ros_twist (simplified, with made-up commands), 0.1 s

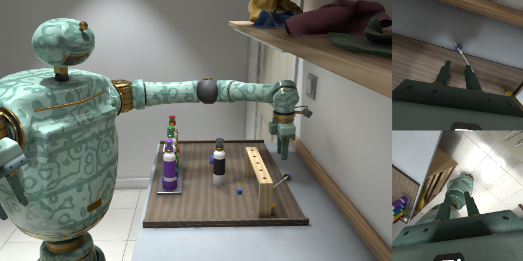R 299 -342 214, 6 26 -96, -20 -94 -26, 32. L 608 420 106, 0 11 -99, 53 -84 -10, 34. Base. Camera 900 -699 570, -46 83 -32, 87 48 0

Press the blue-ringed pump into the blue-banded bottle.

right_twist: {linear: {x: 0.000, y: 0.000, z: 0.000}, angular: {x: 0.00, y: 0.00, z: 0.00}}
right_gripper: {position: 0.032}
left_twist: {linear: {x: 0.033, y: 0.043, z: -0.079}, angular: {x: -0.01, y: -0.15, z: 1.36}}
left_gripper: {position: 0.034}
cmd_vel: {linear: {x: 0.000, y: 0.000}, angular: {z: 0.00}}
